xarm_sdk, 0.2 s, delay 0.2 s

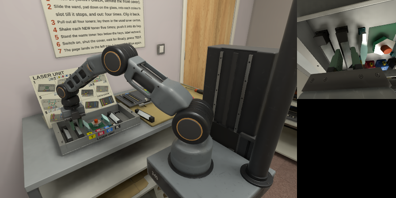R 343 -484 52, 0 0 -100, -100 -4 0, 25. Base. Camera 428 312 495, -50 -77 -40, -83 55 -4
arm.set_servo_cartesian([343.4, -484.5, 52.1, -179.8, 0.0, -87.4])
arm.set_gripper_position(228)
base.move(0.0, 0.0, 0.0)

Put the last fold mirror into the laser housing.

arm.set_servo_cartesian([291.6, -482.0, 95.7, -179.8, -0.1, -86.4])
arm.set_gripper_position(309)
